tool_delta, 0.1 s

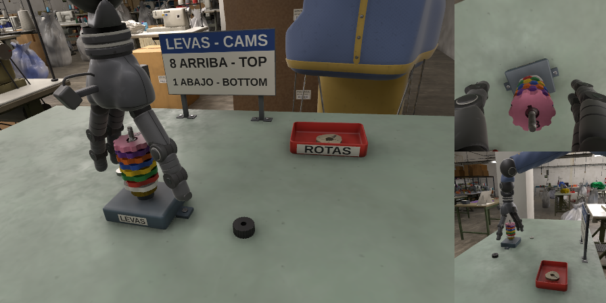R -156 238 420, 0 100 0, -79 0 62, 152, tips 0 -92 177, 15 90 179, -15 90 179. Camera 315, -4 46 89, 100 8 0

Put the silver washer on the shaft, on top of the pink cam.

R500500495500500500491t500512500i500489500m500489500
